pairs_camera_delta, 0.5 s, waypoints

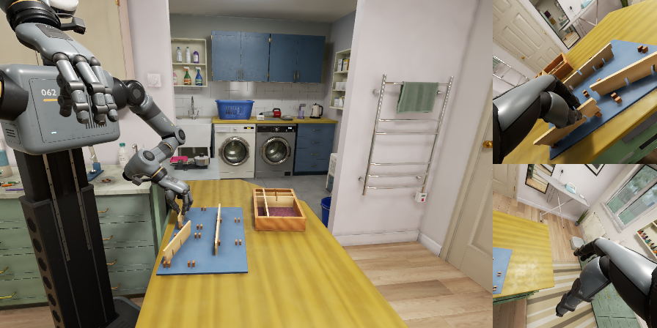R -273 -88 415, -2 95 30, 87 16 -46, 96, tips 17 -13 122, 29 106 123, 6 107 125, -18 107 121. L -239 170 903, 8 95 31, -100 8 1, 0, tips 16 -38 123, 24 -55 125, 6 -54 124, -13 -41 58. Base. Camera 1363, 2 -95 -30

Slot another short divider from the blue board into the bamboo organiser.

R: position x=+0 y=+0 z=+0 thumb thumb_x=+0 thumb_y=+0 thumb_z=+0 | L: position x=+24 y=-65 z=-31 rotation rx=-0.3 ry=+7.7 rz=+2.7 thumb thumb_x=+5 thumb_y=-31 thumb_z=-15 index index_x=-1 index_y=+17 index_z=-8 middle middle_x=+0 middle_y=+14 middle_z=-8 ring ring_x=+0 ring_y=-1 ring_z=-1 | base forward=+0 left=+0 turn_left=+0.0
